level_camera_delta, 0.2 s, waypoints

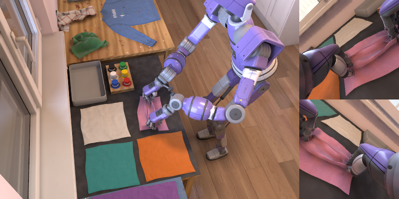R -7 1391 1106, -1 100 -1, -98 -1 -18, 0, tips 13 38 123, 21 47 124, 3 51 126, -13 47 122. L 26 1392 940, -1 100 0, 98 1 18, 21, tips 15 -26 125, 22 -54 127, 4 -69 125, -12 -55 122. Base. Camera 1392, 0 78 63, 100 1 0

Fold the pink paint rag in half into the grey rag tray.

R500502502501500499500t508539478i497475486m502484491r500500500 L501502500499500500494t500495499i499504498m500500500r500499500
